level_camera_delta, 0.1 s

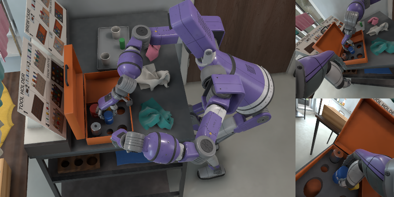R -214 1643 1088, 1 100 0, -98 0 -18, 36, tips 14 21 124, 24 71 125, 6 72 125, -10 43 55. L -120 1525 851, 0 100 0, 60 0 -80, 32, tips 15 -23 124, 21 -70 126, 4 -70 125, -12 -70 122. Base. Camera 2507, -1 81 58, 100 2 0

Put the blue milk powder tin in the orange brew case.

R500509500500500500485t501517496i499492499m501492498r500500500 L500500500500500500499t500500500m500500500r500499500
